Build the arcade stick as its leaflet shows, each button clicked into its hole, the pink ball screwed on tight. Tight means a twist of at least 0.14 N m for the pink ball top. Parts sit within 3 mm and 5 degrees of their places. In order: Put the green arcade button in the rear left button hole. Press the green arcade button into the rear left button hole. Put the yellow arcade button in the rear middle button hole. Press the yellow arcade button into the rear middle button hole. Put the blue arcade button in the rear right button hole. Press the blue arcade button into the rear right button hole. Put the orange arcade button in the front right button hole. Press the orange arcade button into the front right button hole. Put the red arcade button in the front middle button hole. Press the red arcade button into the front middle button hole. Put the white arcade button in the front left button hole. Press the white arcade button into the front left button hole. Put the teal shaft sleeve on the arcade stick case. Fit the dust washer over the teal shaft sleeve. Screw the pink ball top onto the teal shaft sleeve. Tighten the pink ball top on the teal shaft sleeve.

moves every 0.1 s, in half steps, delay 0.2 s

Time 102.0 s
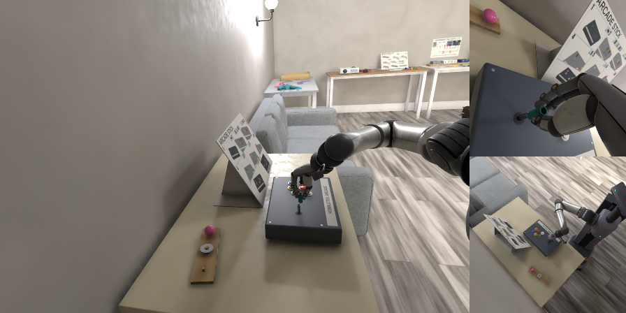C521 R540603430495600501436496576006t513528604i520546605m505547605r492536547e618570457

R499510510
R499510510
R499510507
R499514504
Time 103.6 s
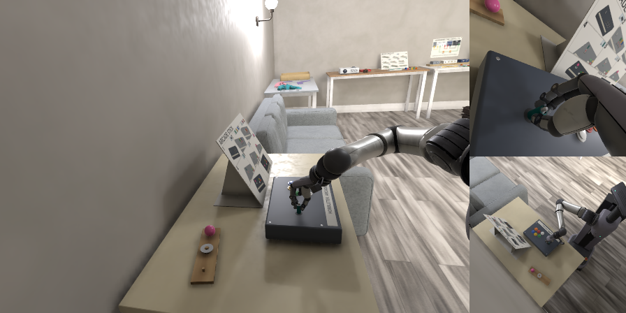C521 R540614432492600499436496577006t513528604i520547605m505546605r492536547e622574456

Rt501508498i498494498m500497499
Rt500503499i499498499m500499499
Rt500499500i500501500m500501500
Rt500498500i500502500m500502500
Rt500497500i500503500m500503500
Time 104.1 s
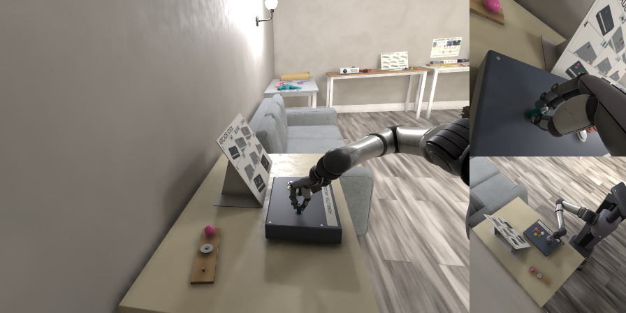C521 R540614432493600498436496576008t513528604i520548605m505547605r492536547e622574456

Rt500496500i500503500m500504500
Rt500497500m500503500
Rt500499500i500503500m500504500r500499502
R499496499t500498500i500505500m500505500r500498505
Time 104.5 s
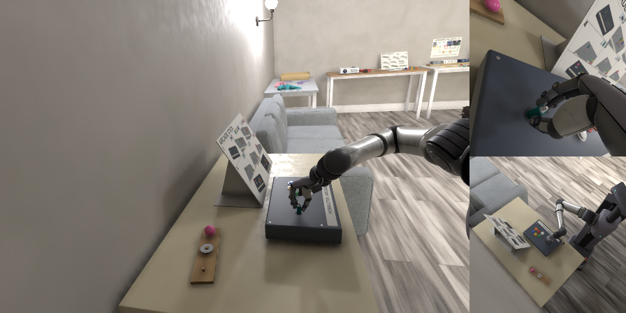C521 R540614432493600498436496577015t513524604i520552606m505551605r492536547e622574456

R499484499t500490500i500513500m500513500r500498506
R499468499r500499505
R500452497r500499504e496504499
R500446497m500503500
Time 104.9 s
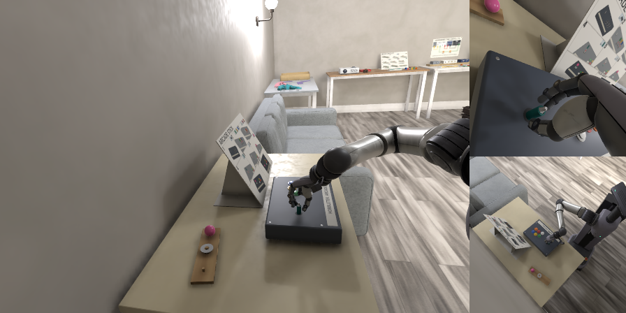C521 R540613432493600498436496576033t513517604i520562606m505562605r492534553e622574456

R500456497
hold
hold
hold
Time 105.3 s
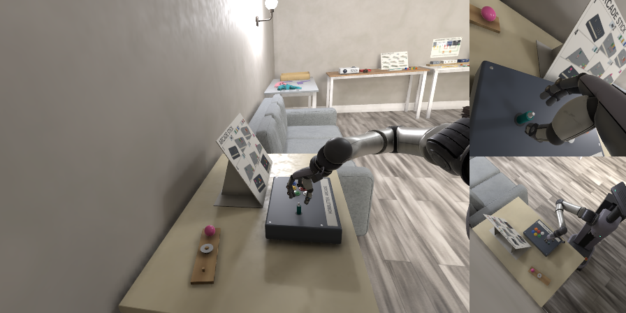C521 R540606432492600498436496577039t513514604i520565606m505565605r492533555e621574456

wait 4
R497498497
hold
R497500497
hold
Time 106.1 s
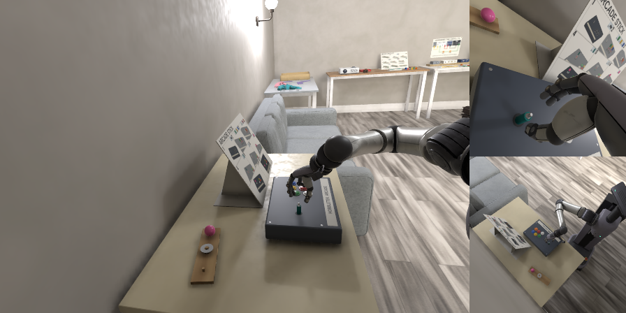C521 R540605432493600499436496576039t513514604i520565606m505565605r492533555e621574456

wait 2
Rt499499500i499502500
Rt499494501i498507501m499492497
Rt500486501i496516501m499479483
Rt500480500i495519499m500473467
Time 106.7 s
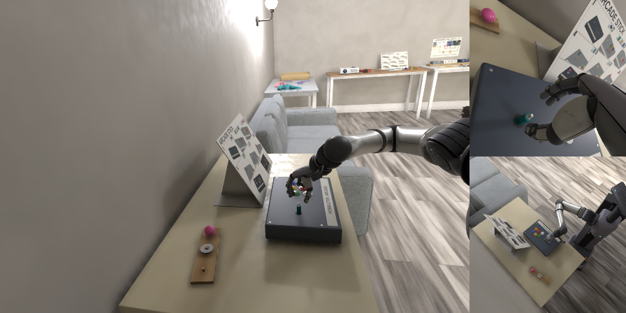C521 R539606432493600499436496576040t513513604i520566606m505565605r492533555e621574456

Rt501482498i495515497m500482467
Rt500489498i496508497m501492478
Rm501498489
Rm500500494
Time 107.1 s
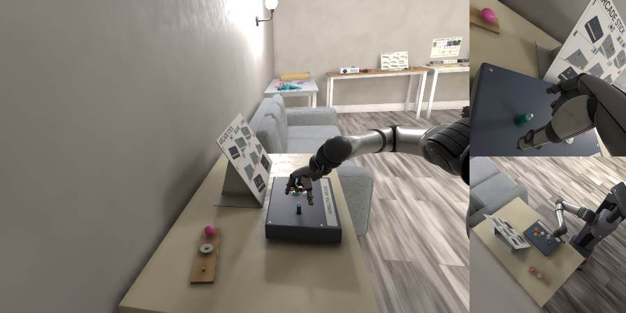C521 R539606432493600499436496576057t513493604i514586605m505537571r492533555e621574456

hold
R484500493t500507501i500493498
R460504483500498500500t500510498i500488491
R431506476501496499500t500512494i500488490
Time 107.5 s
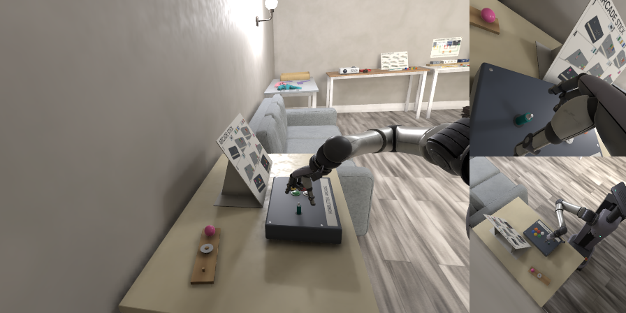C521 R539606432493600498436496576059t512490603i513586605m505537563r492533555e620573456

R407510468t500512488i500492488e377322498
R391512464503496497500t500509490i500497494
R380514458501494496500t500504493i500497496
R369516450500492497500t500501499i500499499
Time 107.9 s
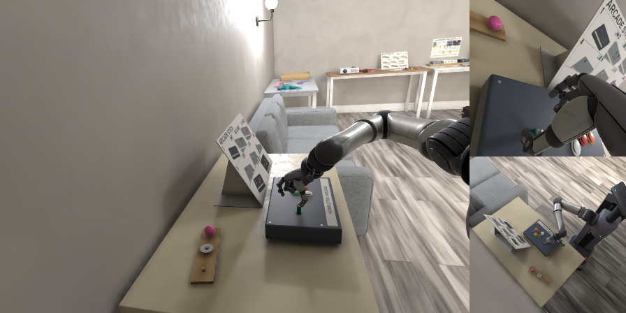C521 R529607429493600499434496575035t513506596i513570593m505537563r492533555e604550457

R363516447500492497500t500499500
R362518446500492497500t500501499
R362518446501490499500
R362518446501490499500
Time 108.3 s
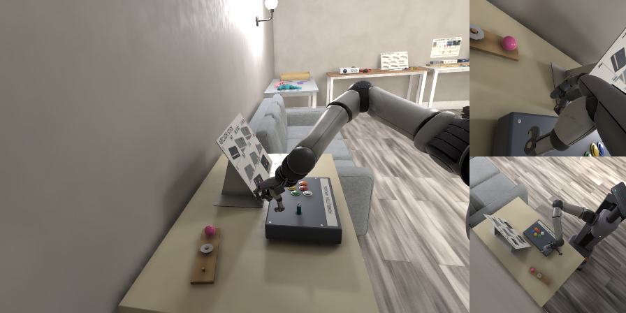C521 R510609423496600500432497573032t513508593i513569591m505537563r492533555e581534444

R362518446501490499500
R366518447501492499500
R372520450501492499500
R386526456
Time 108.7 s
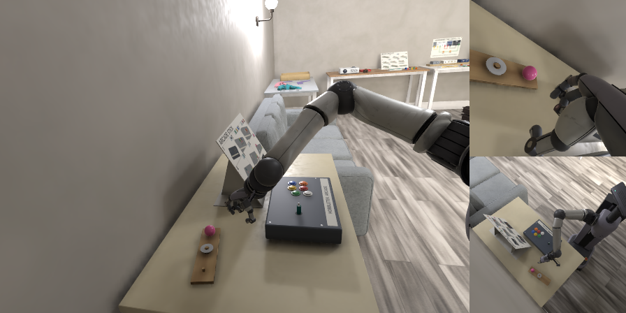C521 R488612415498600501429498570031t513509591i513569591m505537563r492533555e564535429

R414536467500494500500
R446538480
R473530490
hold
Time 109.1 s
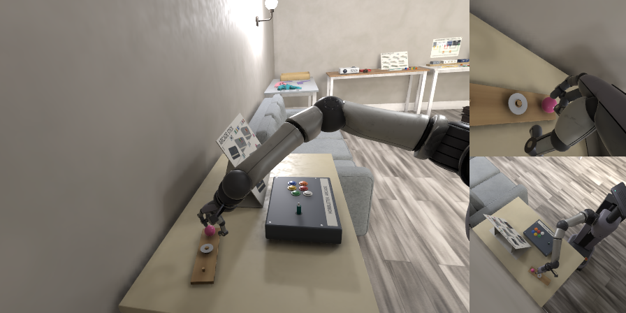C521 R471617409499600501426498568031t513509591i513569591m505537563r492533555e554543416

hold
hold
hold
hold
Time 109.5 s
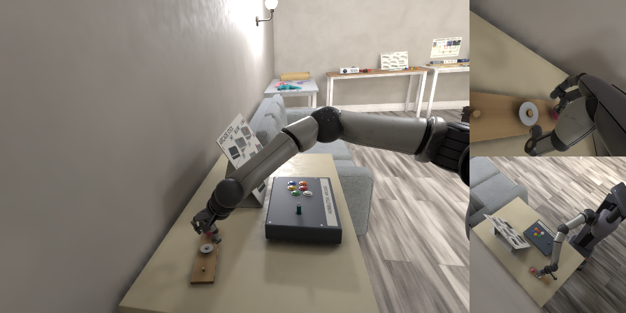C521 R469620408499600501426498567031t513509591i513569591m505537563r492533555e553546415

hold
R503496500
R506496500
hold
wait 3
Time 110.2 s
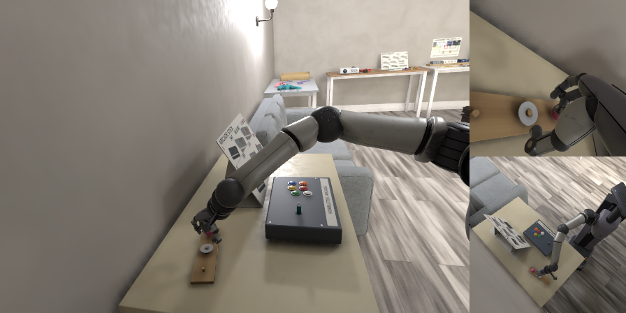C521 R469620408498600501426498567031t513509591i513569591m505537563r492533555e553545415

R499512501
R494528506
R491546508
R491552511
R494550508
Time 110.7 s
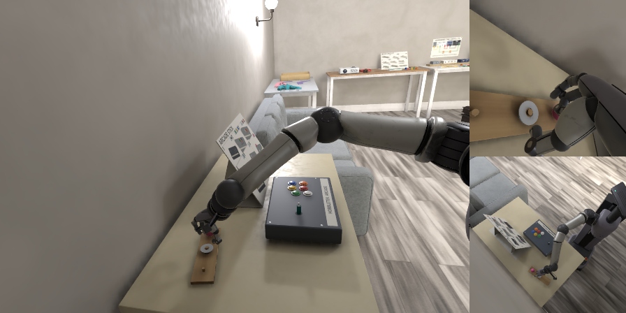C521 R469622409499600501426498567031t513509591i513569591m505537563r492533555e552548415

R499540504
R500524500
hold
hold
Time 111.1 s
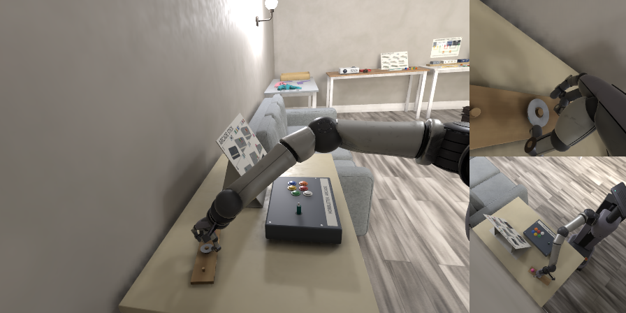C521 R467630410499600501426498567031t513509591i513569591m505537563r492533555e551553413

Rt500502499i500496500
Rt500504499i500495500
Ri501495500
Rt501505500i501495500
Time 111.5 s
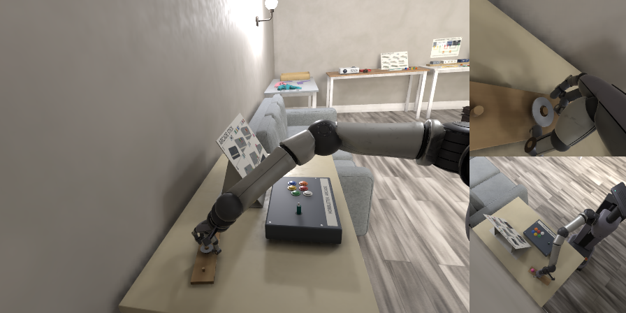C521 R467631410498600501426498567029t513511591i513567592m505537563r492533555e551553413

Rt501504500i501495500
Ri501495500
Rt500502500i500495500
Rt500499500i500498499
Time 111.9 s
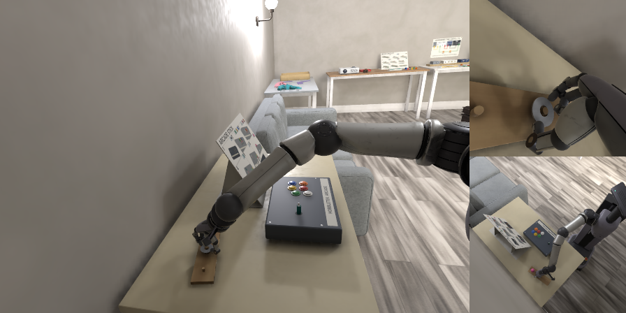C521 R467631410498600501426498567021t514515591i514561592m505537563r492533555e551553413

Rt499500500m501500497r500500498
Rt500503499i501496499
Rr500500497
Rm500500498
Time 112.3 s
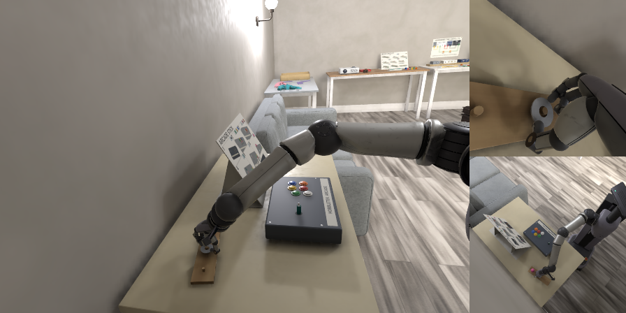C521 R467631410498600501426498567021t513515591i514560591m505537561r492534554e551553413

Rm500500498r500501498
hold
hold
hold
R501496499
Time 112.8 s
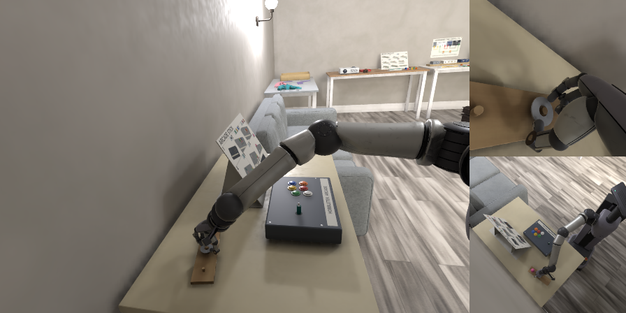C521 R467631410498600501426498567020t514516591i514561592m506537558r492534551e551553413

R501494499
R501492499
R500486497
R503480497
R503464497
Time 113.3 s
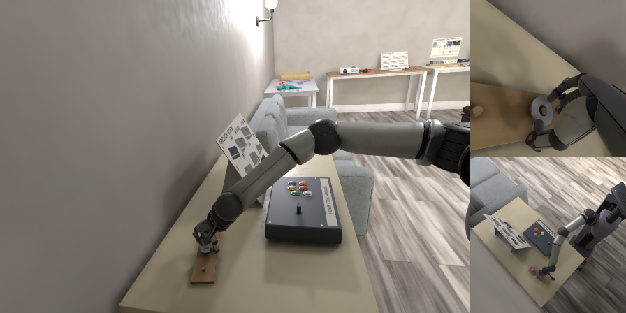C521 R467630410498600501426498567020t514516591i514560592m506537558r492534551e551552413

R508450500
R530442507
R559442514500502500500
R593448526e558434584
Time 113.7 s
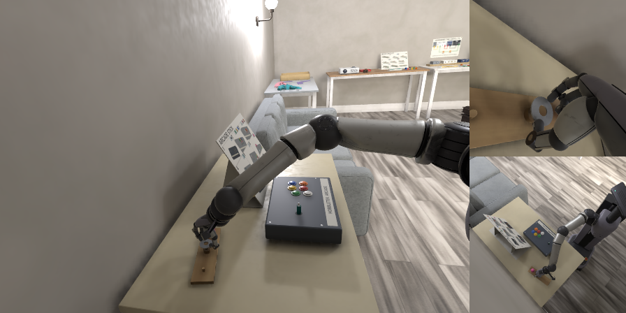C521 R468624411498600501426498567020t514516591i514560592m506537558r492534551e552548415

R617456533e574438598
R633464537500502500500
R638468537500502500500
R643470536
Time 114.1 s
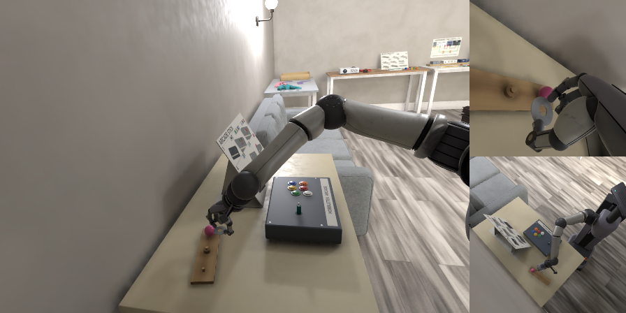C521 R484617416498600501427498568020t514516591i514560592m506537558r492534551e562538429

R643470536500502500500
R643470536500504500500
R641472537e634530590
R641472537e651562590
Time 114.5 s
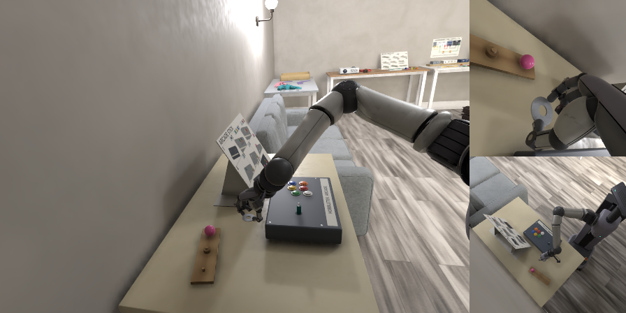C521 R505613422497600502428497569020t514516591i514560592m506537558r492534551e579534443

R640474536e664618583
R630478529499502499500e662680564
R617486522e653718529
R590502517
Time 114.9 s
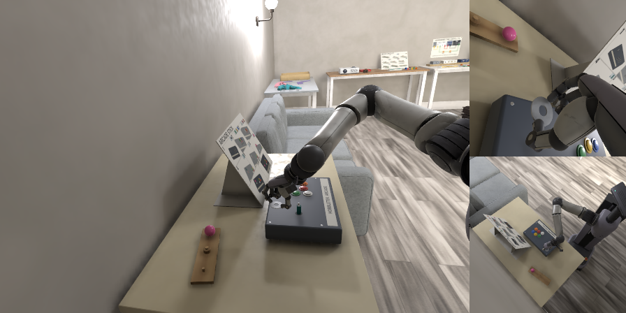C521 R527608428497600501429497570020t514516591i514560592m506537558r492534551e604548457

R566518516501502499500t500502500i500496499m500500499
R541522513t500502500
R523518506t500504501i500496501m500499505r500499504
R508508503t501505501i501496501
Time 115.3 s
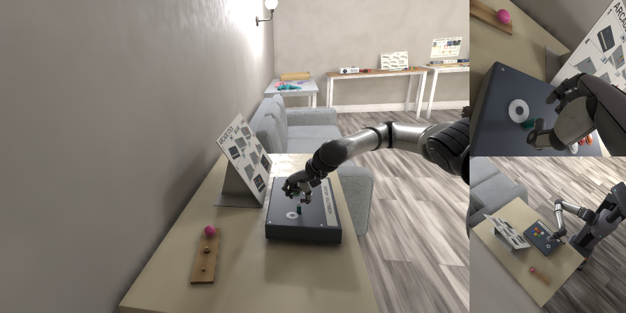C521 R539609431497600501429497570015t514519590i515555591m506537557r492534551e620573456

Rt501505500i501496500
Rt501504500i501495500
Rt500503500i500495500
Rt500503500i500495500
